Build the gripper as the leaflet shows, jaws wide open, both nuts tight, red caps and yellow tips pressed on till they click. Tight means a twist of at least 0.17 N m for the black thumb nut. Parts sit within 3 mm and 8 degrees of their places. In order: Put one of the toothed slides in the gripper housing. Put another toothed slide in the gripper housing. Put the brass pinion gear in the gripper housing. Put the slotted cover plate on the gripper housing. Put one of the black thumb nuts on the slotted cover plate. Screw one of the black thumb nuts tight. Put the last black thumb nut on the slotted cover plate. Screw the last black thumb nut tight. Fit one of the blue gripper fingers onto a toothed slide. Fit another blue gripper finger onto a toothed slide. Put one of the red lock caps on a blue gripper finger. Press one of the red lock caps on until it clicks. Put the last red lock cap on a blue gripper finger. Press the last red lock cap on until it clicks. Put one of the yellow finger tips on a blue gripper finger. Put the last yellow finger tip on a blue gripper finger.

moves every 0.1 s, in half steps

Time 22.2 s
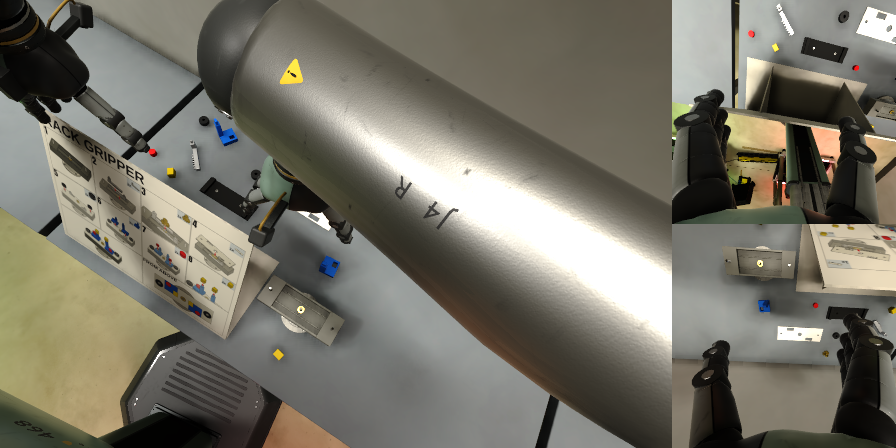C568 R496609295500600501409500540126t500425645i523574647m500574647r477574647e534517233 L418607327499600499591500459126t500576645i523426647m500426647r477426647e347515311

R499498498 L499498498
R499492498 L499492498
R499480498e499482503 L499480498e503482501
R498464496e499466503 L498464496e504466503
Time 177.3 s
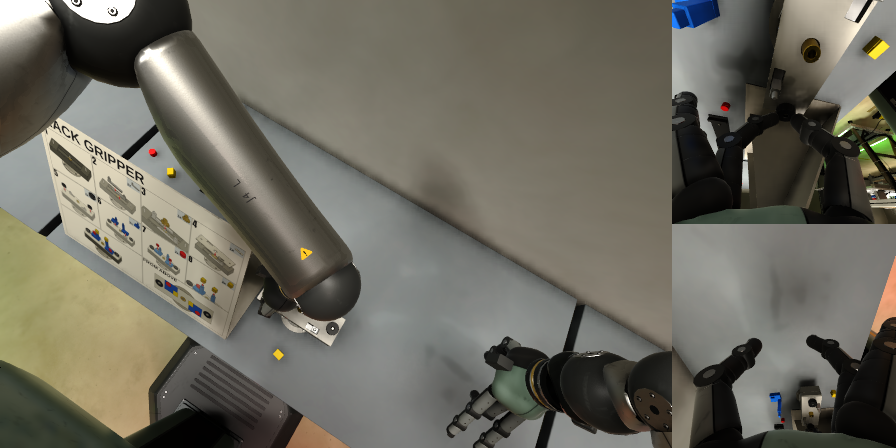C568 R576641238500600500447500415052t500465645i523603629m500534647r477603629e578549169 L483656276469594515457500410011t500517643i523406636m500487645r477403634e461541302

L496502491500582500500t500495499i500505503m500509497r500507505
L495502494498562501500i500504503m500510497
L495502496498534501500t500495499i500504503m500511496r500505503
L495502496t500495498i500505503m500512495r500505503
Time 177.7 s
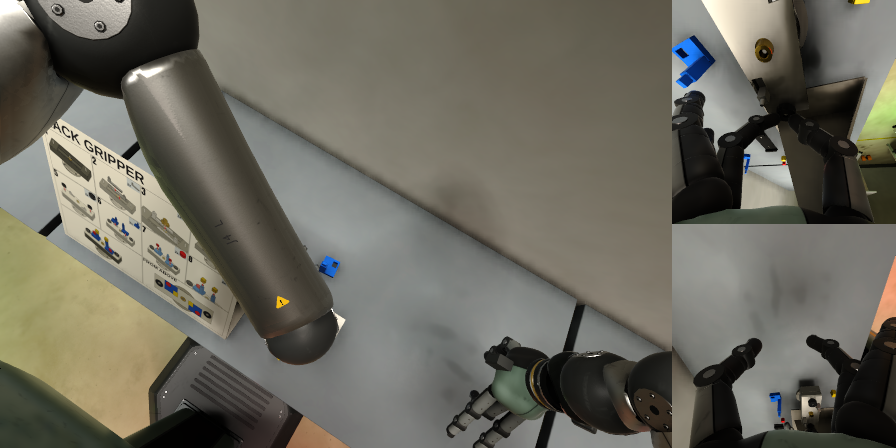C568 R576641238500600500447500415052t500465645i523603629m500534647r477603629e578549169 L483656275479594527421500439008t500514643i523411639m500488645r477410638e464536296

L495502496499502498500t500495498i500506503m500513494r500506504
Lt500494498i500506503m500515494r500507504
Lt500493497i500505503m500516493
hold
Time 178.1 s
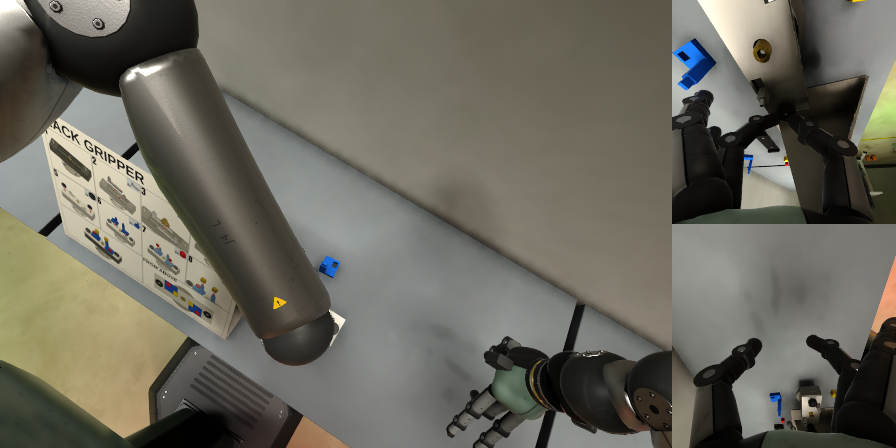C568 R576641238500600500447500415052t500465645i523603629m500534647r477603629e578549169 L483656275479594527420500440008t500514643i523417642m500488645r477416642e464536296

L496498495t500496498i500497498m500511495r500496498
L496494495500494500500t500502501i500487492m500501499r500487492
L496492498500472500500t500506502i500486491m500494501r500487491
L497494500500446500500t500507502i500487491m500493501r500487491
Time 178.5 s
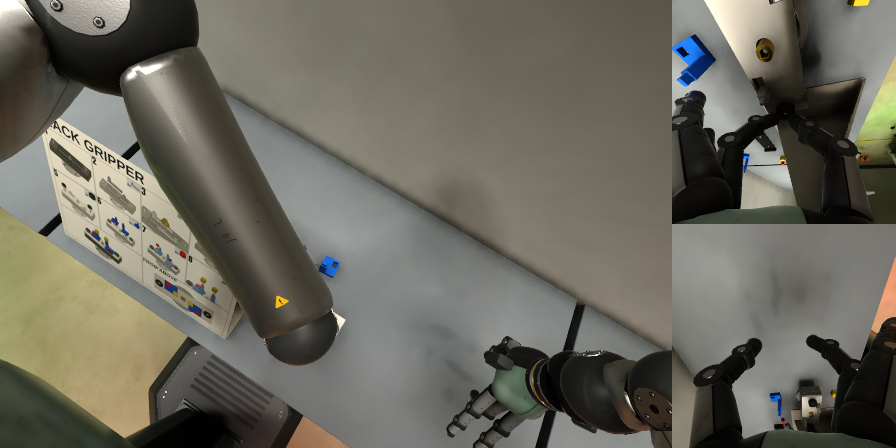C568 R576641238500600500447500415052t500465645i523603629m500534647r477603629e578549169 L483655275477594525426500433010t500515643i523408637m500487646r477408637e464536297

L498498504499420498500i500491493m500494501r500490492
L499500506499404498500t500503501i500494495m500497501
L498500507500396500500t500501500i500496497m500499500
L496504505498396501500r500496497
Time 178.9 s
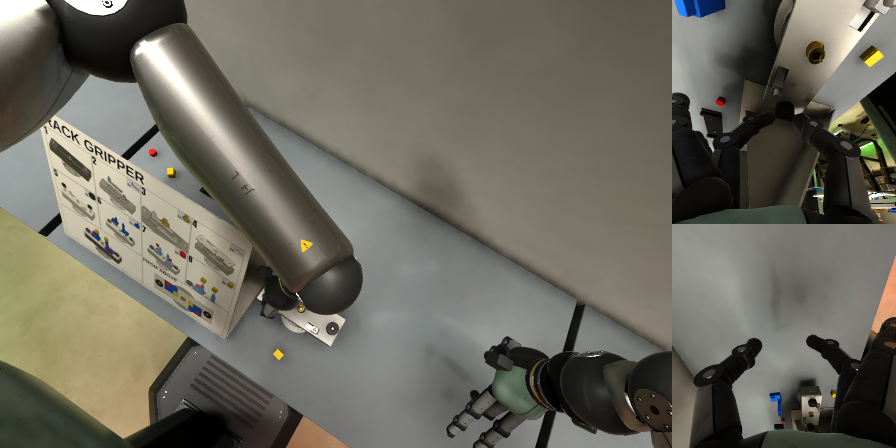C568 R576641238500600500447500415052t500465645i523603629m500534647r477603629e578549169 L483655275467594509475500403021t500520645i523400631m500481647r477400632e458543307

L496506505500410500500i500498499
L495506504500434500500r500497498
L496502501499462498500
hold
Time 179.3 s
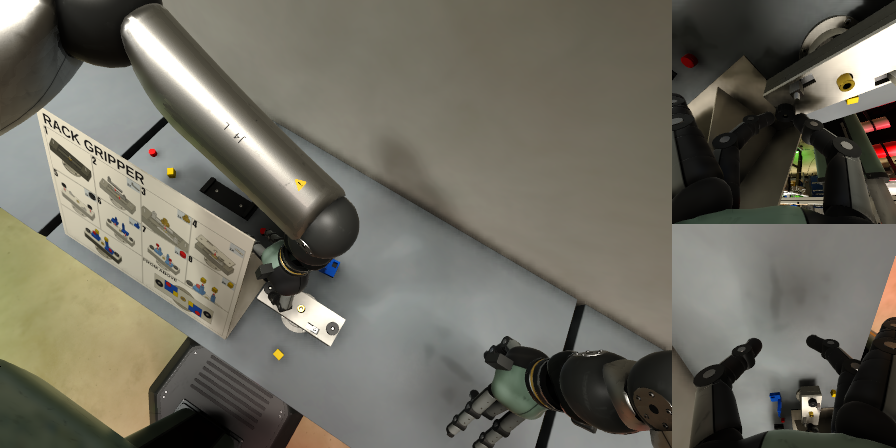C568 R576641238500600500447500415052t500465645i523603629m500534647r477603629e578549168 L482656276467594488534500406021t500520645i523397629m500482646r477396628e450550316

hold
L499500498
hold
hold
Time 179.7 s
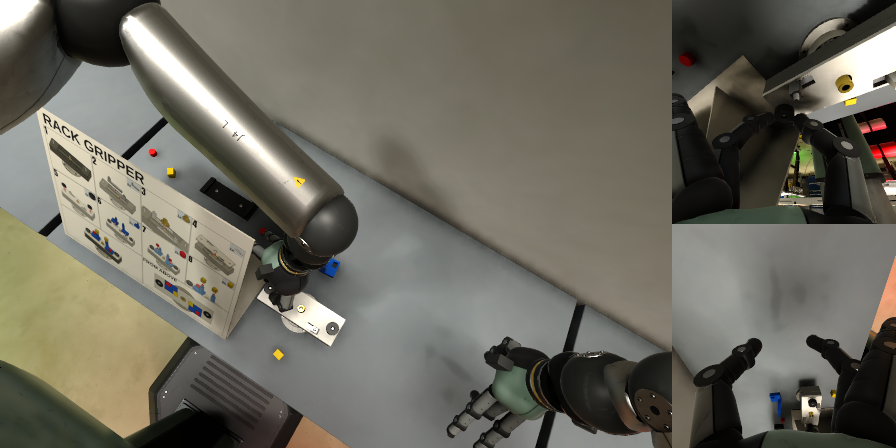C568 R576641238500600500447500415052t500465645i523603629m500534647r477603629e578549169 L483656276468594487536499407021t500520645i523397629m500481646r477398630e450550316

L497498500500502500500t500497500m500503500
L497498500500506500500t500496500m500504500
L497498500500512500500t500501500m500505500
L496500498500522500500t500499499m500502499
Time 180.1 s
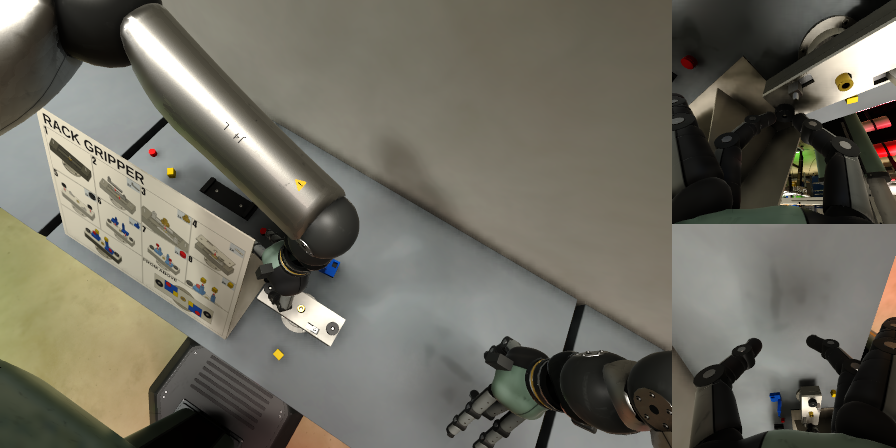C568 R576641238500600500447500415052t500465645i523603629m500534647r477603629e578549169 L483656276468594488533499406018t500519645i523397629m500483647r477398630e451549315

L498500497502536499500t500495498i500502501m500508497r500501501
L499498496502552499500t500494498i500503503m500507497r500503502
L498498494501574502500i500504504r500504503
L497500492501592502500i500506505
